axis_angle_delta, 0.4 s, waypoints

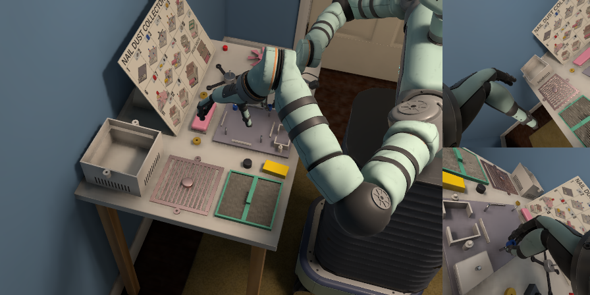R 426 -53 61, 2 4 -100, 87 50 4, 8, tips 13 29 104, 20 49 106, 6 50 105. L 468 309 377, 0 0 -100, -100 0 0, 81, tips 13 10 103, 18 -89 104, 3 -90 105. Base. Camera 287 992 1166, 17 -60 -78, -96 -28 1

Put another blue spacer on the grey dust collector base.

right position: -0.1 -0.2 -0.8; rotation: 0.99 -0.14 0.01 0.5; gripper: 0.0; thumb: 0.2 1.0 -0.3; index: -0.1 -0.6 -0.2; middle: 0.0 -0.5 -0.2
left position: 0.0 0.0 0.0; rotation: -0.21 0.98 0.02 0.1
base: 0.0 0.0 0.0
